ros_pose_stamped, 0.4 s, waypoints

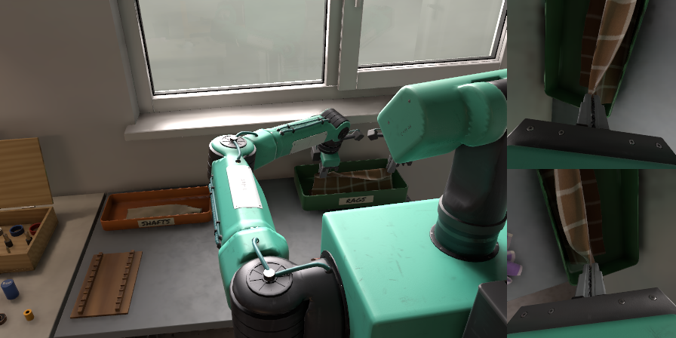R 752 -251 115, 33 1 -94, 94 -4 33, 2. L 760 -32 120, 33 0 -94, -94 4 -33, 3. Base. Camera -316 307 829, 85 -10 -52, -14 -99 -4
right_pose: {position: {x: 0.7517, y: -0.2513, z: 0.1146}, orientation: {x: 0.712, y: 0.682, z: 0.123, w: 0.113}}
right_gripper: {position: 0.0024}
left_pose: {position: {x: 0.7604, y: -0.0322, z: 0.1202}, orientation: {x: -0.683, y: 0.711, z: -0.114, w: 0.122}}
left_gripper: {position: 0.0031}
base: {forward: 0.0000, left: 0.0000, turn_left: 0.000}

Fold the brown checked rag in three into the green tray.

right_pose: {position: {x: 0.7831, y: -0.2524, z: 0.0878}, orientation: {x: 0.709, y: 0.680, z: 0.136, w: 0.125}}
right_gripper: {position: 0.0000}
left_pose: {position: {x: 0.7872, y: -0.0332, z: 0.0946}, orientation: {x: -0.680, y: 0.709, z: -0.125, w: 0.135}}
left_gripper: {position: 0.0053}
base: {forward: 0.0000, left: -0.0002, turn_left: 0.000}
